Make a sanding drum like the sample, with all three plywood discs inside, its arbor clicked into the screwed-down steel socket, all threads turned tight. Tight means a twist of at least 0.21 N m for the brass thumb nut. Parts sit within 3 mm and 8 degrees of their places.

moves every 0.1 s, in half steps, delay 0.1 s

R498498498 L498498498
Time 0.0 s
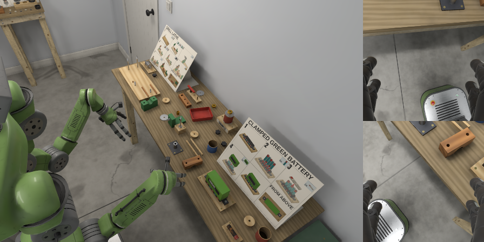C547 R493752391507582556599500487126t518426647i518574647m482574647r482426647e429734321 L433752461552585505531486406126t518574647i518426647m482426647r482574647e367738402

R498494498 L498494498
R500482498e500484500 L498482498e500484500
R500466498e500468500 L500466500e500468500
R498450498e502454502 L500450500e502454502
R498446498e502452502 L498444498e502452504
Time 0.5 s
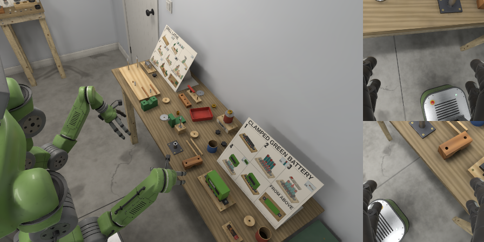C547 R493747390507582556599500487126t518426647i518574647m482574647r482426647e429731321 L433747462552585505532486406126t518574647i518426647m482426647r482574647e367735402

R498448500e502452502 L498446498e500452502
R500450500e502452500 L498450498e500452500
R500452498e500452500 L500454498e500452500
R500450498e500452500 L498452498e500452500
R498454498e500454500 L498454498e500454500
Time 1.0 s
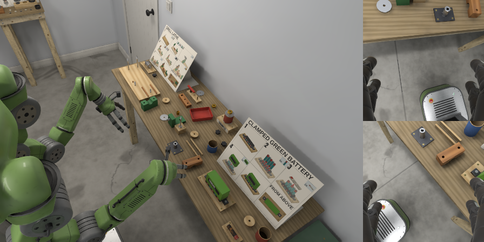C547 R493734391507582556599500487126t518426647i518574647m482574647r482426647e429719321 L433734461552585504531486406126t518574647i518426647m482426647r482574647e367722402

R498460498e498458498 L498460498e500458498
R498474498e496468498 L498474498e498468496
hold
hold
hold
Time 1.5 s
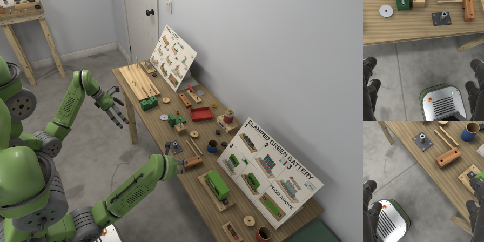C547 R493727390507582556599500487126t518426647i518574647m482574647r482426647e429710321 L433727461552585504532486406126t518574647i518426647m482426647r482574647e367713402

L500498500
hold
R504498504t500505500i500495500m500495500r500505500 L504496504
R515498513500504500500t500510500i500490500m500490500r500510500 L518494518
R530500519496512502500t500511500i500489500m500489500r500511500 L523498534498494502500
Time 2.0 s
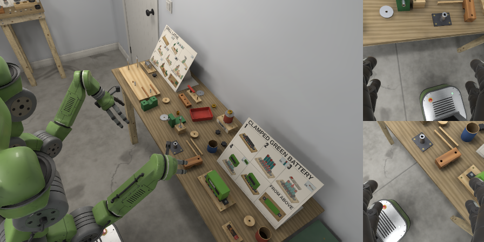C547 R493727391507582556599500487126t518429647i518571647m482571647r482429647e429710321 L434727462552585505532486406126t518574647i518426647m482426647r482574647e367713402

R540502516495522507500t500510500i500489500m500489500r500511500 L515504547497482506500
R545502510493530509500t500507500i500489500m500489500r500511500 L497508551495472509500
R544500502493536507500t500506500i500489500m500489500r500511500 L479510548493466511500
R542500498491536507500t500505500i500489500m500489500r500511500 L468510541493464513500
R540500496493536507500t500506500i500489500m500489500r500511500 L463508538493462513500
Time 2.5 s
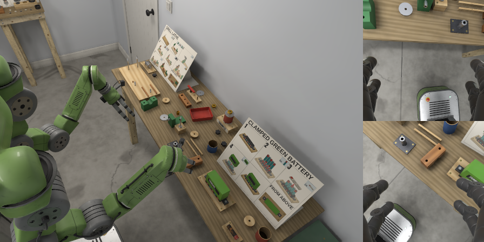C547 R505728394514586549593505465093t518444647i518553647m482553647r482447647e436707326 L434729474544589510551484415126t518574647i518426647m482426647r482574647e372712410

R542500496493536507500t500507500i500489500m500489500r500511500 L463510538493462511500
R544502496492536505500t500508500i500489500m500489500r500511500 L464512540493462511500
R546502496492536505500t500509500i500496500m500496500r500504500 L463512538493464513500
R546502496494538505500t500509500i500495500m500495500r500505500 L463512536493464513500
R544502494494538503500t500509500 L461510536495462511500
